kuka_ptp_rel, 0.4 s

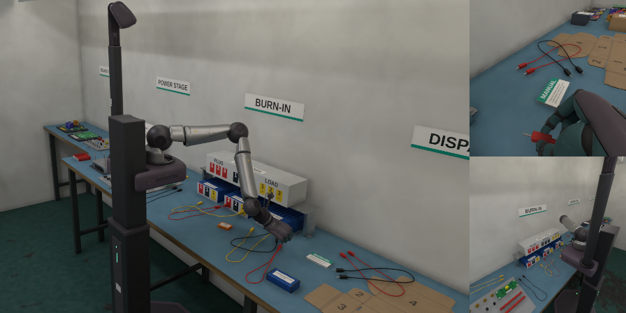R joints 29 86 -41 89 -25 -50 103, 423 -469 65, 56 10 -82, 19 -98 0, 1, tips 15 34 124, 16 57 125, 7 44 64, -10 41 57, -21 41 51. Torso joints 855. Base. Camera -786 -1359 887, 66 69 -29, 73 -68 5

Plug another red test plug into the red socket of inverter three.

PTP_REL {A1 -12.42, A2 -5.79, A3 1.70, A4 15.61, A5 11.82, A6 0.99, A7 -2.95}
GRIP(0.0)
SET_thumb({thumb_x 1.1, thumb_y 0.9, thumb_z -0.6})
SET_ring({ring_x -1.1, ring_y 1.8, ring_z -0.6})
SET_torso({t1 2.0})
